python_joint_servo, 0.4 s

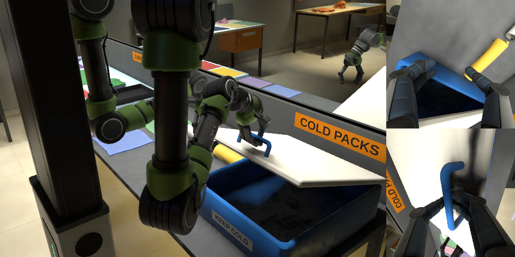R joints -32 -17 136 -29 -67 -150, 431 -90 1154, 32 0 -95, -95 0 -32, 0, tips 0 -6 144, 12 -2 144, -12 -2 144. L joints -1 -6 115 -19 -73 -152, 483 250 1052, 0 0 -100, 88 47 0, 55, tips 0 37 145, 12 -36 146, -12 -35 146. Torso joints 838. Base. Camera -255 -760 1644, 51 75 -42, 82 -58 -4
right.servo_j([-0.561, -0.295, 2.372, -0.513, -1.172, -2.616])
right.gripper.move(0.000)
right.move_thumb(0.000, -0.006, 0.144)
right.move_index(0.012, -0.002, 0.144)
right.move_middle(-0.012, -0.002, 0.144)
left.servo_j([-0.011, -0.101, 1.999, -0.329, -1.274, -2.648])
left.gripper.move(0.055)
left.move_thumb(0.000, 0.037, 0.145)
left.move_index(0.012, -0.036, 0.146)
left.move_middle(-0.012, -0.035, 0.146)
torso.move(0.838)
base.move(0.000, 0.000, 0.000)

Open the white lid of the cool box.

right.servo_j([-0.514, -0.154, 2.434, -0.452, -1.315, -2.749])
right.move_thumb(0.000, 0.015, 0.131)
right.move_index(0.012, -0.014, 0.136)
right.move_middle(-0.012, -0.016, 0.136)
left.servo_j([-0.011, -0.107, 2.006, -0.328, -1.273, -2.648])
